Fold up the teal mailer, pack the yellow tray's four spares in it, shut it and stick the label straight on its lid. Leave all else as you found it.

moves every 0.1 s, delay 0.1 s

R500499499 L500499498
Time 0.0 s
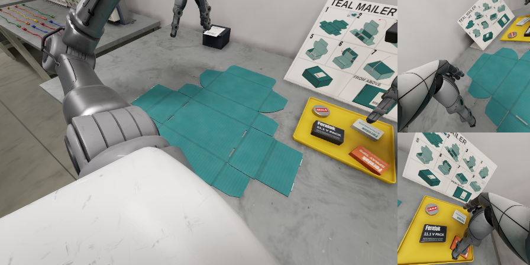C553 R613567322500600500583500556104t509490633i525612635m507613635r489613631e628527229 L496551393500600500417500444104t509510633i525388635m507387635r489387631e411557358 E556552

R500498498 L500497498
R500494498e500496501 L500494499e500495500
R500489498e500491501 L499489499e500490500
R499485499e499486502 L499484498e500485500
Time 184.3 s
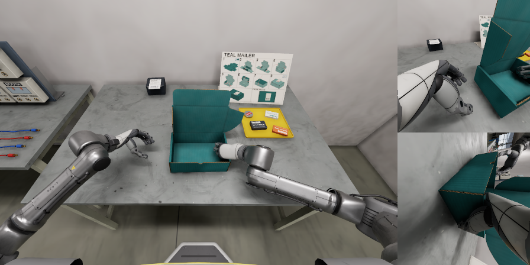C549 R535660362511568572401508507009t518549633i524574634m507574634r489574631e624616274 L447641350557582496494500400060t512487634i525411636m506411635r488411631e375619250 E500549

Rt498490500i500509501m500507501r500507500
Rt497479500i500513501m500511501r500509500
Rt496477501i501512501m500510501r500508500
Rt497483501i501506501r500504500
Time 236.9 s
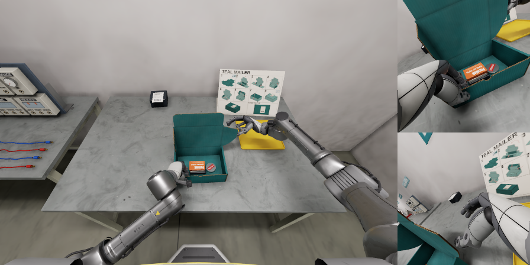C549 R545655392409537482481500598060t512513634i526589636m507589635r489543571e611611294 L486677333526597502505501400003t517459634i525440636m506440636r488439632e415644243 E500549

Lt501495500i500501500m500506500r500505500
L499500499t500497499i500502499m500501499r500506500
L499503498t501485494i499508496m500503497r500503499
L499506498t503473487i497514494m500507495r500506497
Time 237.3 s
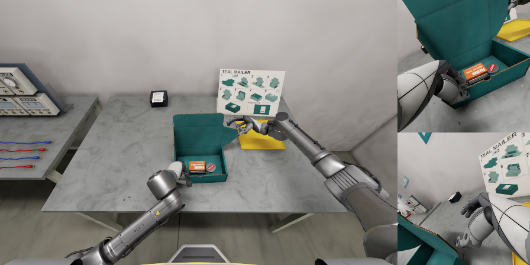C549 R546655392409537483481500598060t512513634i526589636m507589635r489543571e612611294 L486677333526597502504501400000t517457634i525442635m506442635r488443632e415644242 E500549

L499508499t504466483i497517492m500509495r500507497
L499508499t504468484r501506497
L499508499t504468484
Lt504468484i494515493
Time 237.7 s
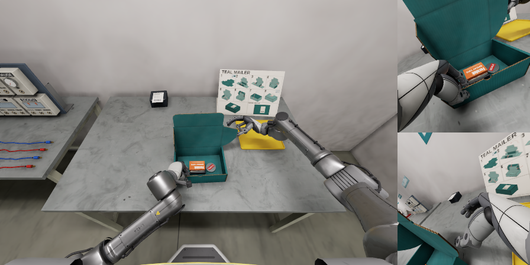C549 R546656392409537483481500598060t512513634i526589636m507589635r489543571e611612295 L486678334526597502504501400000t517456634i528444634m507443634r489443631e415644243 E500549

Lt504468483r500504498
Lt504468483
Lt504468484
Lt504468484
Lt504468484
Lt504468484
R498499500 Lt504468484
Lt504468484
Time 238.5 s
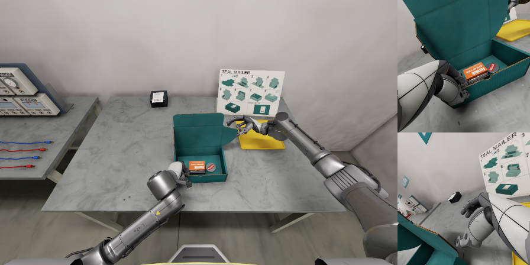C549 R545655393409537483481500598060t512513634i526589636m507589635r489543571e611611295 L486678334526597502504501400000t518456633i526443634m507443634r489443631e415644243 E500549

Lt504468484
R499499500 Lt504468484
Lt504468484
R499500499 Lt504468484
R501500489500501499500e511499492 L499509498t504468484
R503500478500502499500e521499480 L499511498t504468484
R504501472501503499500e524501473 Lt504468484
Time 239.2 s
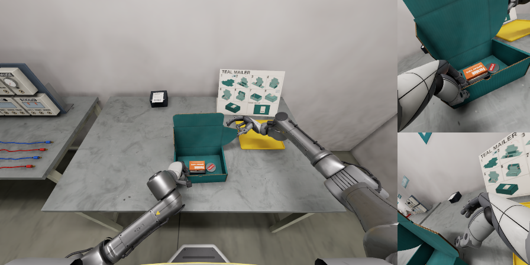C549 R546656390409538484482500598060t512513634i526589636m507589635r489543571e616611290 L486678334526596502504501400000t518456633i526443634m507443634r489443631e415644243 E500549

R501502471500504500500 Lt504468484
R497504471500505501500 Lt504468484
R492504472500506501500 Lt504468484
R485500476500506500500t499496500 Lt504468484
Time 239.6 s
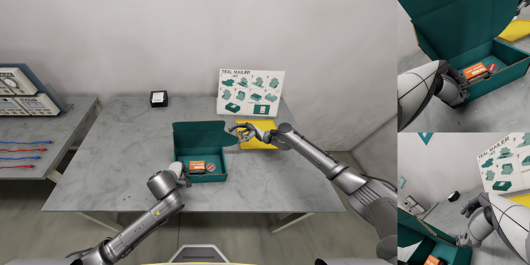C549 R546657378408538490489500599057t513516634i526589636m507589635r489543571e624612279 L486678334526596503504502400000t518456633i526443634m507443634r489443631e414644243 E500549

R480496481500505500500t499495500 L499511498t504468484
R476492489t499494500 Lt504468484
R473488496e506475523 Lt504468484
R472486503t499495501 Lt504468484
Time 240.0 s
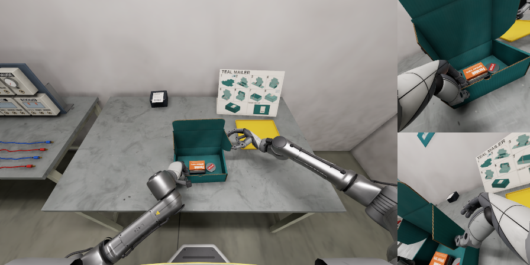C549 R538655372408538496495500600060t512513634i526589636m507589635r489543571e629604282 L486678334526596503504502400000t518456633i526443634m507443634r489443631e414644243 E500549

R474486506t500500501i500499500m500499500 Lt504468484
R478489504t501505500i500495500m500495500 Lt504468484
R483492503t501504500 Lt504468484
R485495503t501503500i500495500m500495500 Lt504468484
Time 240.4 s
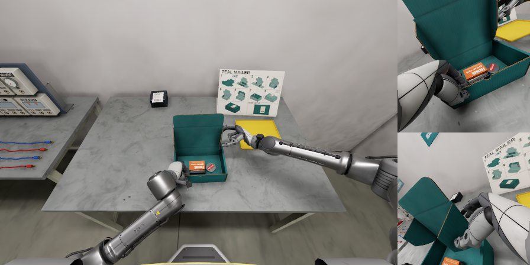C549 R528650373408538495495500600058t512512634i526586636m507586635r489543571e629590296 L486678334526596503504502400000t518456633i526443634m507443634r489443631e415644243 E500549

R485497504t501504500i500495500m500495500 Lt504468484
R487498505t500499500i500494500m500495500 Lt504468484
R489499505t500499500i500494500m500495500 Lt504468484
R491500504i500494500m500495500 Lt504468484
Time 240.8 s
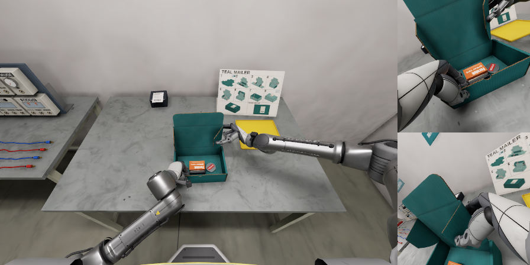C549 R523649375408538495495499600050t512513634i526580636m507580635r489543571e625587302 L486678334526596503504502400000t518456633i526443634m507443634r489443631e415644243 E500549

R493501504i500494500m500495500 Lt504468484
R495501502i500494500m500495500 Lt504468484
Ri500494500m500495500 Lt504468484
R496500499i500494500m500495500 Lt504468484
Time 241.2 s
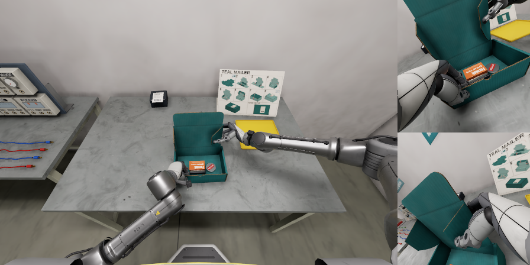C549 R521649377408538495495500600045t512512634i526572636m507574635r489543571e624587303 L486678334526596503504502400000t518456633i526443634m507443634r489443631e415644243 E500549

Ri500494500m500495500 Lt504468484
R496501499i500494500m500495500 Lt504468484
Ri500493500m500495500 Lt504468484
Ri500493500m500495500 Lt504468484
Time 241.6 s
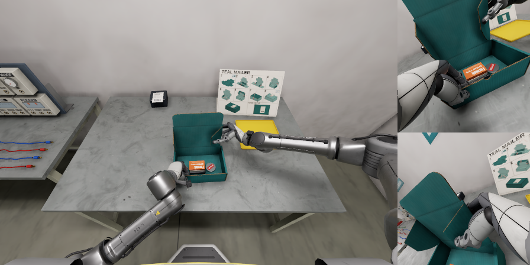C549 R520650376408538495495500600038t512512634i526565636m507567635r489543570e623586304 L486678334526596503504502400000t518456633i526443634m507443634r489443631e414644243 E500549

R497500499i500498499m500495500 Lt504468484
Rm500495500 Lt504468484
Rm500494500 Lt504468484
Rt501510500i499495499m500497499 Lt504468484
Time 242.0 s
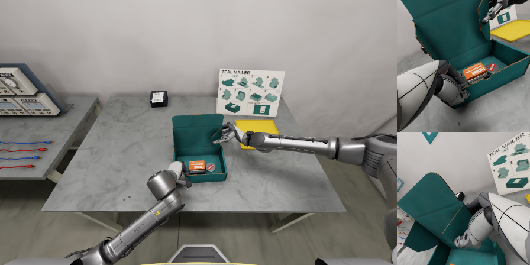C549 R520650376408538495495500600035t512511634i526563635m507562636r489543570e623586304 L486678334526596503504502400000t518456633i526443634m507443634r489443631e415644243 E500549

Rt502525497i498489497m499492495r500500498 Lt504468484
Rt503537492i497484494m498487492r500500497 Lt504468484
Rt503535490i496483492m498484490r500500497 Lt504468484
Rt500518495i497488495m499488494r500500497 Lt504468484
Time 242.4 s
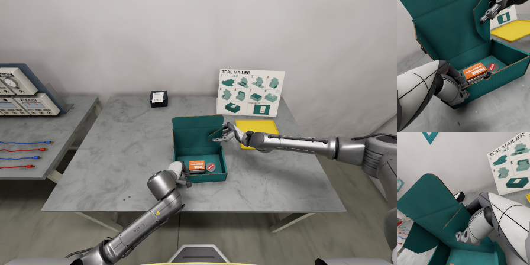C549 R520650376408538495495500600005t516533632i525554633m506555632r489543568e623586304 L486678334526596503504502400000t518456633i526443634m507443634r489443631e415644243 E500549

Rt498512496i497487496m501487495r500500497 Lt504468484
Rt498516495i498486496m503487495r500501497 Lt504468484
Rt498521493i497485494m501486493r500501497 Lt504468484
Rt498524491m500487492r500501497 Lt504468484
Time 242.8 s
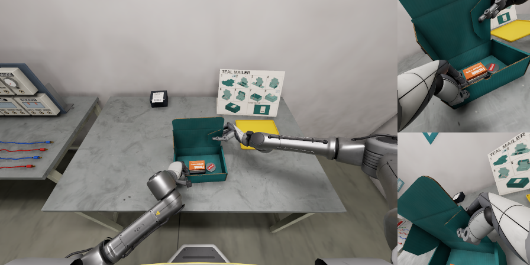C549 R520650376408538495495499600004t515531633i525550634m505552633r489544564e623586304 L486678334526596503504502400000t518456633i526443634m507443634r489443631e415644243 E500549

Rt497519494i496492496m501491495r500501497 Lt504468484
Rt496515495i496494497m500493496 Lt504468484
Rt495515496m498494497r500501499 Lt504468484
Rt495515495r500501499 Lt504468484
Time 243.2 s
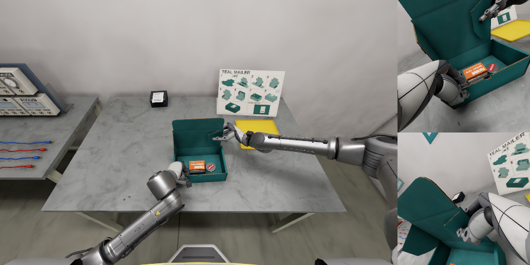C549 R520650376408538495495500600004t515530633i524550634m508551633r489545561e623586304 L486678334526596503504502400000t518456633i526443634m507443634r489443631e415644243 E500549

Rt496521494i497489495m497488496 Lt504468484
Rt495521494m499487495 Lt504468484
Rt496517496i499489496m499489496 Lt504468484
Rt499508498i503496499m498498498 Lt504468484
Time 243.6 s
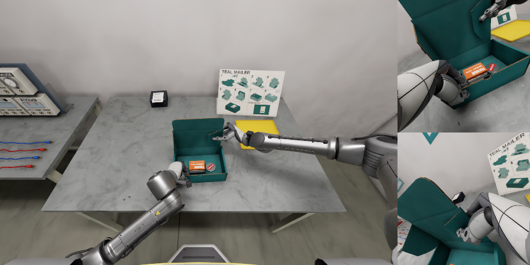C549 R520649376408538495495499600004t515529633i519548633m507549634r489546560e623586304 L486678334526596503504502400000t518456633i526443634m507443634r489443631e415644243 E500549

Rt500502499i503502500m499502499 Lt504468484
Rt500501499i501503500m500503499 Lt504468484
Rt500501499i500506501m500502499 Lt504468484
Rt500501500i500503500m500502500 Lt504468484
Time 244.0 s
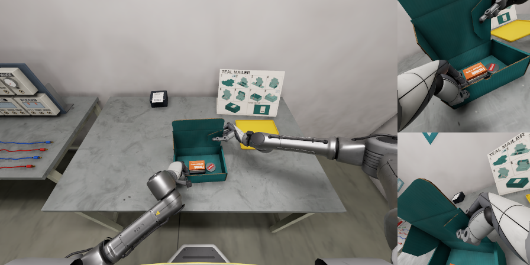C549 R520650376408538495495500600007t515527633i523549634m506552633r489546560e623586304 L486678334526596503504502400000t518456633i526443634m507443634r489443631e415644243 E500549

Rt500499500i500505500m499503501 Lt504468484
Rt499496500i501512500m500509501r500499503 Lt504468484
Rt499492500i502521499m500516501r500498506 Lt504468484
Rt498488501i502527498m501518501r500498508 Lt504468484
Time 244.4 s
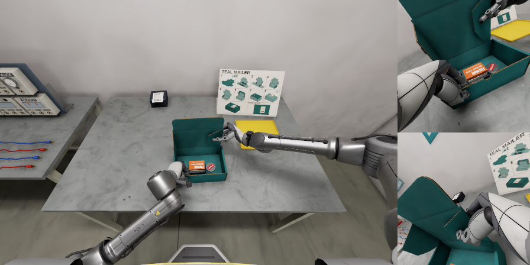C549 R520650376408538495495500600018t514524633i523558634m506559634r489546562e623586304 L486678334526596503504502400000t518456633i526443634m507443634r489443631e415644243 E500549

Rt498486500i502525499m501518501r500498507 Lt504468484
Rt498485500i501515502m501515501r500499505 Lt504468484
Rt498485499i501508502m500514500r500500503 Lt504468484
Rt498487499i500504502m500510500r500500503 Lt504468484
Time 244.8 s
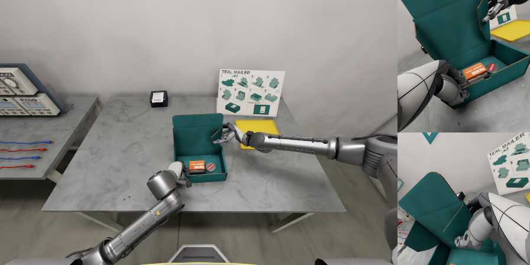C549 R520650376408538495495500600060t512507633i525586635m507581635r489543569e623586304 L486678334526596503504502400000t518456633i526443634m507443634r489443631e415644243 E500549

Rr500500503 Lt504468484
Rr500500503 Lt504468484
Rt500501500 Lt504468484
Rt500503501 Lt504468484
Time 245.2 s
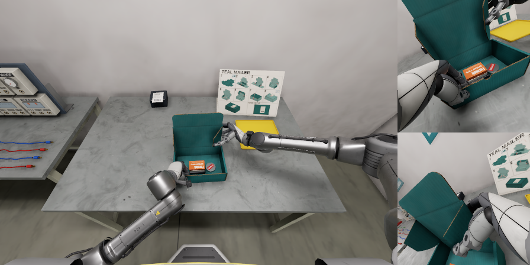C549 R520650376408538495495500600076t510497632i525589636m507589635r489543571e623586304 L486678334526596503505502400000t518456633i526443634m507443634r489443631e415644243 E500549

R498500500t501505501r500501502 Lt504468484
Rt501506501 Lt504468484
R498499500t501506501 Lt504468484
R499499501t501506501r500500501 Lt504468484
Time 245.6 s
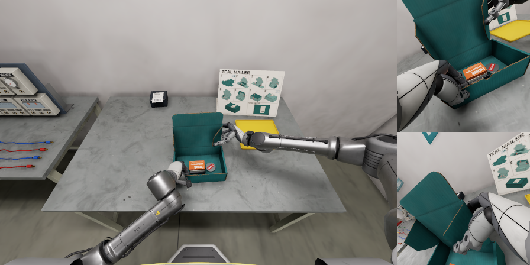C549 R521650376408538495495500600071t511501633i525589636m507589635r489544572e624586304 L486678334526596503504502400000t518456633i526443634m507443634r489443631e415644243 E500549

R499499501t501506500 Lt504468484
R501499499t501505500 Lt504468484
R503499497r500500499 Lt504468484
R505499496 Lt504468484
